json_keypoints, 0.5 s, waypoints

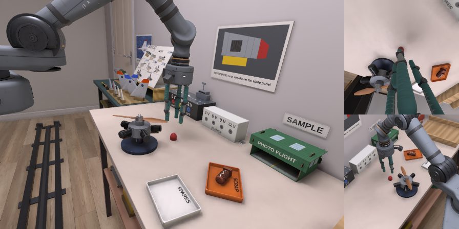R 536 -291 898, -2 1 -100, 83 -56 -2, 46. Base. Camera 20 -674 1155, 74 57 -36, 63 -77 6
{"arm": {"points": [538.4, -292.0, 1018.2, 508.2, -272.2, 899.0, 563.1, -309.3, 897.4]}, "base": [0.0, 0.0, 0.000]}

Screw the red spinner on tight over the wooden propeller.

{"arm": {"points": [536.1, -292.0, 968.9, 505.9, -276.5, 849.2, 565.1, -306.4, 848.7]}, "base": [0.0, -0.1, 0.000]}
